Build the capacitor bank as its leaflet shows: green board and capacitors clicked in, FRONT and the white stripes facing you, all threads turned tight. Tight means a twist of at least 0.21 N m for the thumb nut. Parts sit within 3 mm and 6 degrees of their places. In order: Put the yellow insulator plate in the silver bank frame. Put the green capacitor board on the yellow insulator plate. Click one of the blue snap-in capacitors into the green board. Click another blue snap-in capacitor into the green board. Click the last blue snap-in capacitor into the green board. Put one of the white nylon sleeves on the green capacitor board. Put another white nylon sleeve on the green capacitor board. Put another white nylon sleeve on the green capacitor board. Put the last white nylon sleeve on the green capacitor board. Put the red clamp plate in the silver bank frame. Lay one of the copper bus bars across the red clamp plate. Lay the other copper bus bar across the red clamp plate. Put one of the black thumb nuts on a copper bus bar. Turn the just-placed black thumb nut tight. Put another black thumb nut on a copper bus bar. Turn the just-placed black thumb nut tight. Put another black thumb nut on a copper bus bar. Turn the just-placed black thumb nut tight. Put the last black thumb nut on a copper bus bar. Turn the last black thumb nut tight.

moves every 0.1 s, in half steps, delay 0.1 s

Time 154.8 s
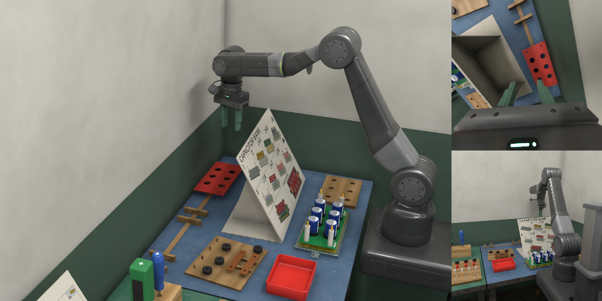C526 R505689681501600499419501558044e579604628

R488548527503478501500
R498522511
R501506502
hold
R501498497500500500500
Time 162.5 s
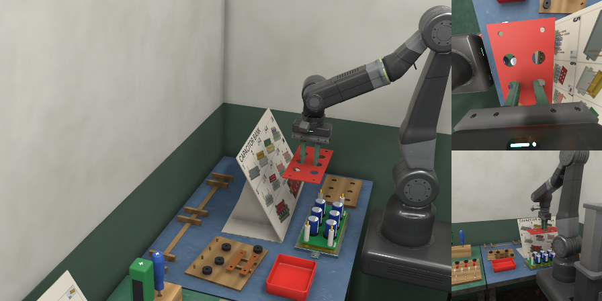C526 R566697630500600500406500534028e636584602

R551584457
R541584465
R526572478
R513552489
R503526497
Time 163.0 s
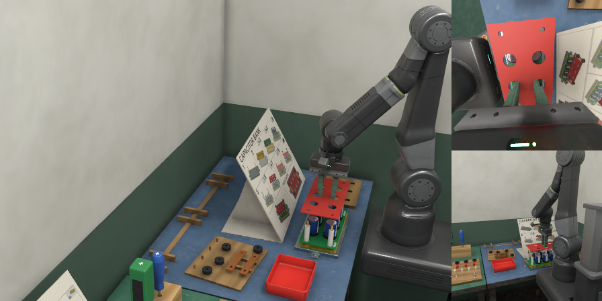C526 R578719619500600500406500534028e628584602

hold
hold
hold
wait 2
R501500502
R499502503
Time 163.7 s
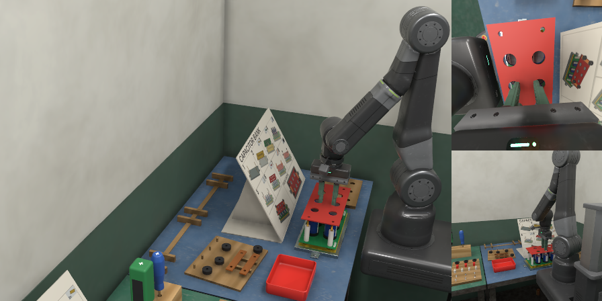C526 R579722619500600500406500534028e624585602

hold
hold
hold
R500504500
R500510500
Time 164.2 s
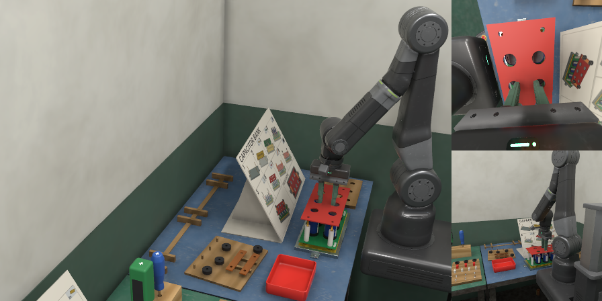C526 R578723619500600500406500534028e623585602

R500512500
R500512500
R502510499
R502508499
R500504500
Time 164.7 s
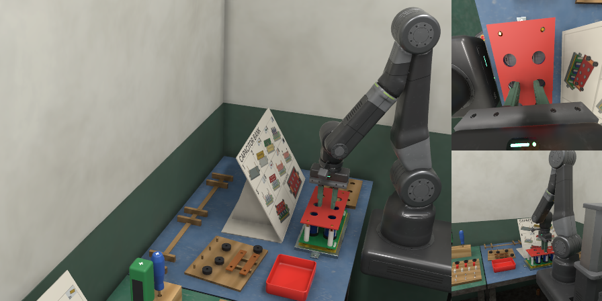C526 R578726619500600500406500534028e619585602

hold
hold
hold
R502506499
R502512499
R500512500
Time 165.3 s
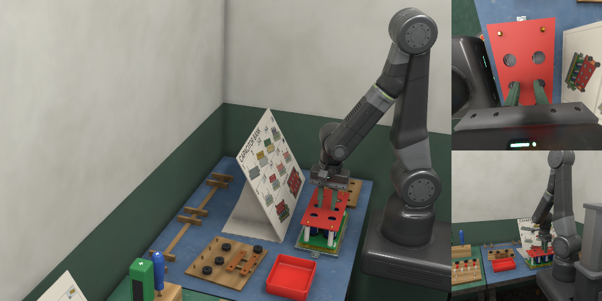C526 R579727619500600500406500534028e617586602

R500510500
R500506500
R500504500500500500515
hold
hold
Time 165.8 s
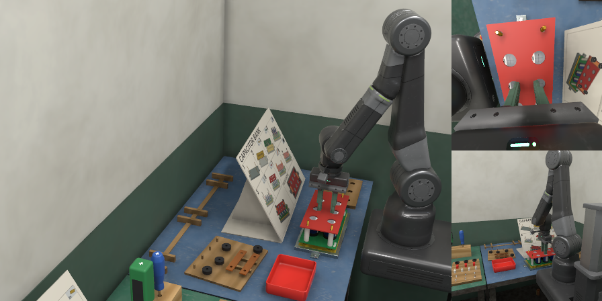C526 R578729619500600500406500534028e613586602

hold
hold
hold
R497482499
R488462491500500500487
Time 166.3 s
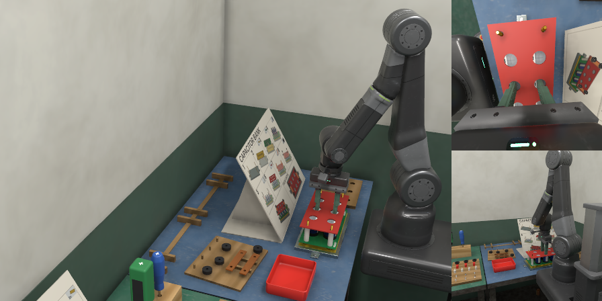C526 R579729619500600500406500534043e613586602

R467452471500502500500
R443458452500504500500
R426472441500504500500
R420484435500504500500
R417494434
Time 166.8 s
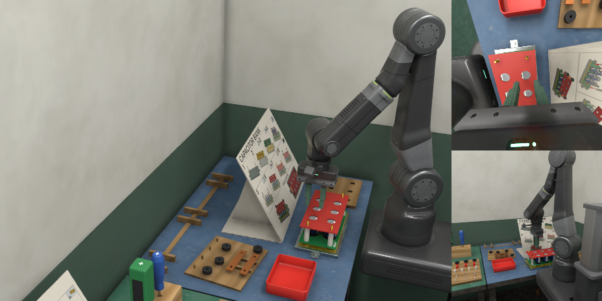C526 R565719609500600500407500536030e620585600

R417500434498504501500
R417506434498504501500
R417510434498504501500
R419516433498504501500
R420520435498504501500
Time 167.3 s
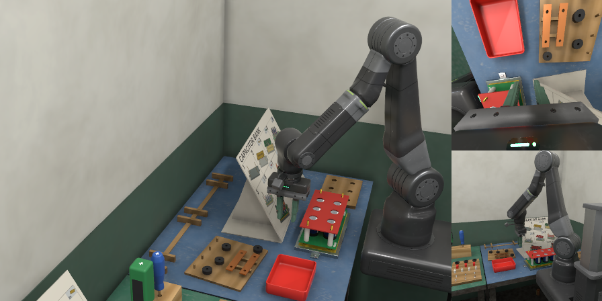C526 R543720591500600500408500539030e604589593

R421526437500504500500
R424532440
R431542444499504503500
R441548453499504503500
R462548469
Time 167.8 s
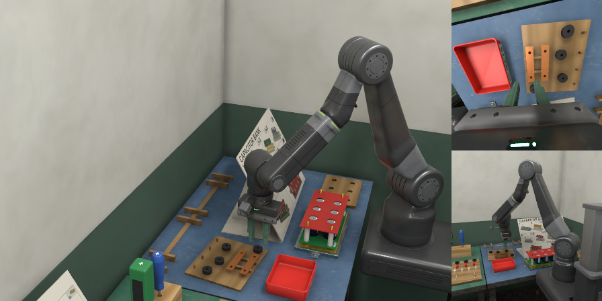C526 R523729575500600500410500543030e584599582

R482540485
R497522497
hold
hold
hold
hold
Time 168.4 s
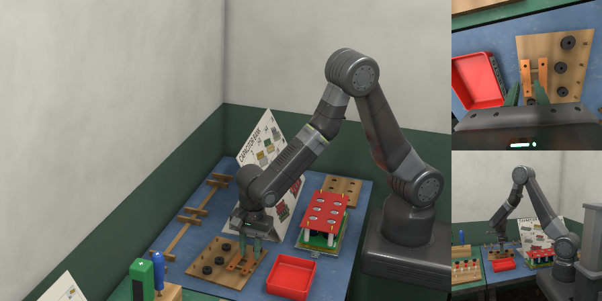C526 R519736571500600500410500543030e576605577

hold
R503496503
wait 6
R503512501500502500500
R504524501
R504530501
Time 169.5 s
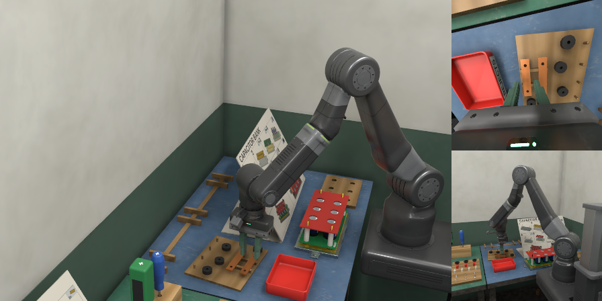C526 R519737572500600500410500543030e576605577

R503526501
R503518501
R501510502
hold
R502502499
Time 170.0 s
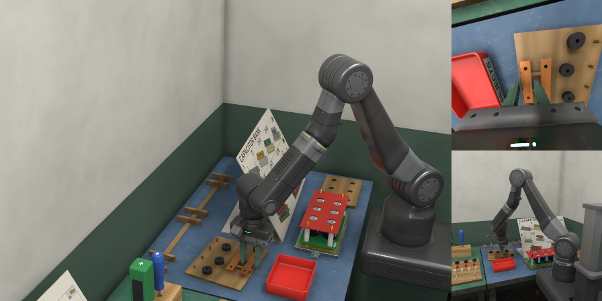C526 R519743571500600500410500544030e572609576

R502500499500500500470
hold
hold
hold
hold
R503498501
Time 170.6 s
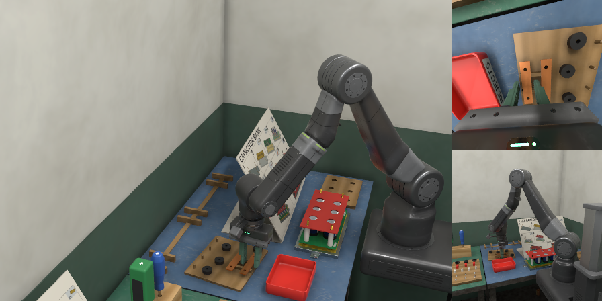C526 R519744571500600500410500544030e572609576

hold
hold
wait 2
R503482503500502500500
R506464506500506500500
R523448524498518501500
